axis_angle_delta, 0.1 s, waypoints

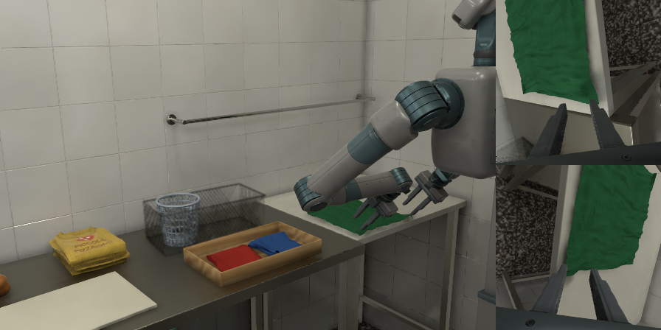R 491 -262 54, 64 4 -77, 77 5 64, 40. L 483 26 58, 64 4 -76, -76 -5 -64, 40. Base. Camera -767 1295 710, 83 -51 -24, -53 -85 -2

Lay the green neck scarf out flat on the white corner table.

right position: 0.1 0.0 1.3; rotation: -0.56 -0.83 -0.05 0.2
left position: -0.1 0.0 1.3; rotation: 0.60 -0.68 0.42 0.3
base: 0.0 0.0 0.0
